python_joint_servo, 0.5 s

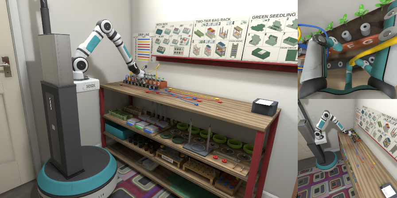R joints 8 32 113 139 25 21, 741 -10 850, 80 17 -58, -54 -23 -81, 46, tips 0 -31 132, 113 -37 129, 12 29 130, -13 28 130, -113 -36 129. Torso joints 563. Base. Camera -623 -1312 1173, 71 65 -27, 67 -74 2
arm.servo_j([0.132, 0.563, 1.981, 2.419, 0.433, 0.367])
arm.gripper.move(0.046)
arm.move_thumb(0.000, -0.031, 0.132)
arm.move_index(0.113, -0.037, 0.129)
arm.move_middle(0.012, 0.029, 0.130)
arm.move_ring(-0.013, 0.028, 0.130)
arm.move_little(-0.113, -0.036, 0.129)
torso.move(0.563)
base.move(0.000, 0.000, 0.000)

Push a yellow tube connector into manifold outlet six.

arm.servo_j([0.136, 0.556, 1.998, 2.415, 0.429, 0.368])
arm.gripper.move(0.054)
arm.move_middle(0.008, 0.035, 0.131)
arm.move_ring(-0.007, 0.038, 0.132)
